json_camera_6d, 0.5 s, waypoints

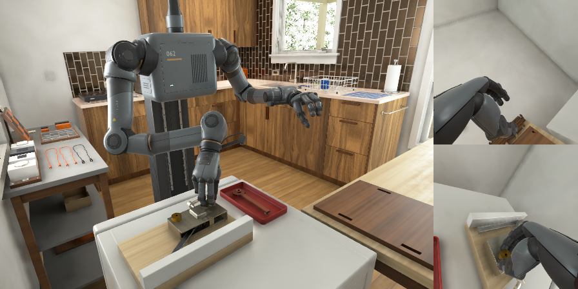R -14 159 760, 6 95 32, -32 32 -89, 17, tips 17 31 123, 25 63 124, 6 65 124, -14 43 56. L 320 -90 895, 18 85 -49, -10 51 86, 48, tips 17 -15 124, 26 -79 125, 6 -79 125, -13 -40 66. Camera 482, -4 -94 -33
{"right": {"position": [-0.014, 0.159, 0.760], "rotation": [0.944, 0.048, -0.325, -0.323, 0.320, -0.891], "gripper": 0.017, "thumb": [0.017, 0.031, 0.123], "index": [0.025, 0.063, 0.124], "middle": [0.006, 0.065, 0.124], "ring": [-0.014, 0.043, 0.056]}, "left": {"position": [0.320, -0.090, 0.895], "rotation": [-0.978, 0.106, -0.178, -0.101, 0.509, 0.855], "gripper": 0.048, "thumb": [0.017, -0.015, 0.124], "index": [0.026, -0.079, 0.125], "middle": [0.006, -0.079, 0.125], "ring": [-0.013, -0.040, 0.066]}}

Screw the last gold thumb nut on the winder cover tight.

{"right": {"position": [-0.015, 0.157, 0.761], "rotation": [0.929, 0.063, -0.364, -0.365, 0.320, -0.874], "gripper": 0.019, "thumb": [0.017, 0.029, 0.122], "index": [0.025, 0.064, 0.125], "middle": [0.006, 0.066, 0.124], "ring": [-0.013, 0.043, 0.056]}, "left": {"position": [0.320, -0.090, 0.896], "rotation": [-0.978, 0.107, -0.178, -0.100, 0.510, 0.855], "gripper": 0.048, "thumb": [0.017, -0.015, 0.124], "index": [0.026, -0.079, 0.125], "middle": [0.006, -0.079, 0.125], "ring": [-0.013, -0.040, 0.066]}}
